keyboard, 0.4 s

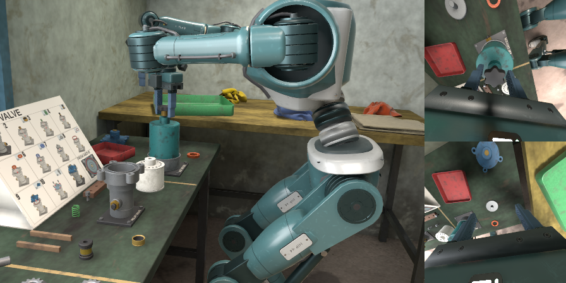R -220 182 1450, 0 100 0, 30 0 96, 85. L -132 240 1205, 1 100 1, 70 0 -72, 50. Base. Camera 1057, 1 26 97, 100 -5 0

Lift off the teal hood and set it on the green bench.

L> e47
